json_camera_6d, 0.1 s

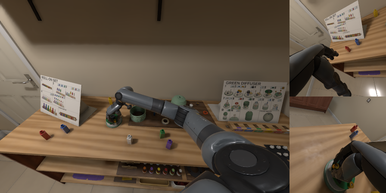R -203 158 681, 0 78 62, -94 20 -26, 20, tips 17 29 123, 25 65 125, 6 64 124, -13 40 66. L -548 207 255, -1 79 61, 43 56 -71, 96, tips 17 13 122, 29 -106 123, 6 -107 125, -18 -107 121. Base. Head -25 38. Camera 612, 0 -79 -62
{"right": {"position": [-0.203, 0.158, 0.681], "rotation": [0.328, 0.586, -0.741, -0.945, 0.204, -0.257], "gripper": 0.020, "thumb": [0.017, 0.029, 0.123], "index": [0.025, 0.065, 0.125], "middle": [0.006, 0.064, 0.124], "ring": [-0.013, 0.040, 0.066]}, "left": {"position": [-0.548, 0.207, 0.255], "rotation": [0.905, -0.256, 0.341, 0.426, 0.556, -0.714], "gripper": 0.096, "thumb": [0.017, 0.013, 0.122], "index": [0.029, -0.106, 0.123], "middle": [0.006, -0.107, 0.125], "ring": [-0.018, -0.107, 0.121]}, "base": [0.000, 0.000, 0.000], "head": [-0.440, 0.667]}

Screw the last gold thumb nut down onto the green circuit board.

{"right": {"position": [-0.205, 0.160, 0.682], "rotation": [0.663, 0.456, -0.593, -0.748, 0.411, -0.521], "gripper": 0.019, "thumb": [0.016, 0.029, 0.123], "index": [0.025, 0.064, 0.124], "middle": [0.006, 0.064, 0.124], "ring": [-0.013, 0.040, 0.067]}, "left": {"position": [-0.548, 0.207, 0.255], "rotation": [0.905, -0.256, 0.340, 0.426, 0.556, -0.714], "gripper": 0.096, "thumb": [0.017, 0.013, 0.122], "index": [0.029, -0.106, 0.123], "middle": [0.006, -0.107, 0.125], "ring": [-0.018, -0.107, 0.121]}, "base": [0.000, 0.000, 0.000], "head": [-0.438, 0.667]}
